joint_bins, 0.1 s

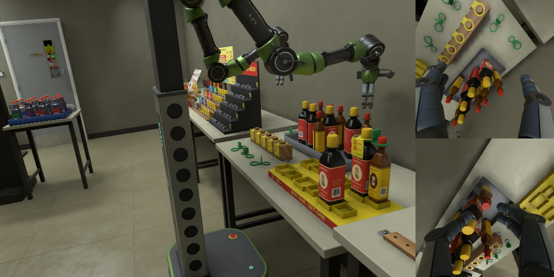R joints 10 26 74 31 -76 125, 663 -270 266, -1 -1 -100, -72 -69 2, 42, tips 0 -30 145, 12 29 147, -12 29 147. L joints -17 8 113 -31 -94 -136, 523 147 351, 0 0 -100, 80 60 0, 126, tips 0 75 145, 12 -74 147, -12 -74 147. Torso joints 816. Base. Camera -257 -1249 536, 22 93 -29, 96 -25 -10

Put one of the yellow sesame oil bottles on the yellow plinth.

128 128 126 128 130 128 80 128 129 128 128 125 128 128 126 128 128 128 128 128 128 128 255 128 128 128 128 128 128 128 128 128 128 128 128 128
